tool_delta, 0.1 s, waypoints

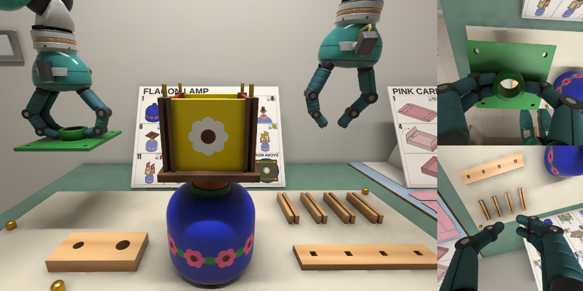R 207 65 378, -3 100 7, -98 -5 20, 19, tips 0 -19 145, 12 18 147, -12 18 146. L -266 103 378, 0 100 0, 100 0 0, 38, tips 0 28 129, 12 -27 130, -12 -27 130. Base. Head 0 17. Camera 282, 0 30 96, 100 0 0

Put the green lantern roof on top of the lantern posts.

R468457535503497506499t500500500i500500500m500499500 L488540450500499501486t500490496i500508497m500509497 B500500500 E498500
